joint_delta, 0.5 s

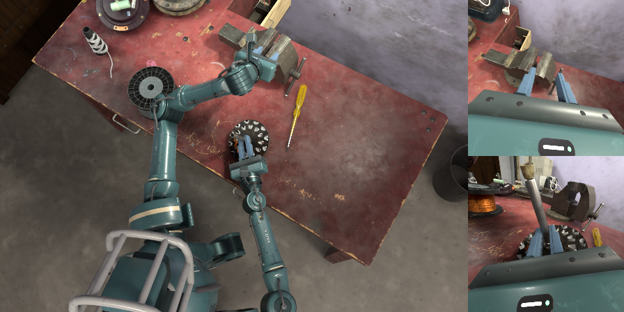R joints 72 -23 -90 70 3 -8 -134, 328 421 78, 7 100 -4, 93 -5 37, 14. L joints 97 79 -58 97 46 -100 -131, 452 599 258, 49 63 -60, 78 -62 -2, 41. Torso joints 162. Camera 320 -15 1256, -3 32 -95, 97 -21 -10

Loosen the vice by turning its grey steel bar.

R497501504502495502499486 L500500500502500499500500
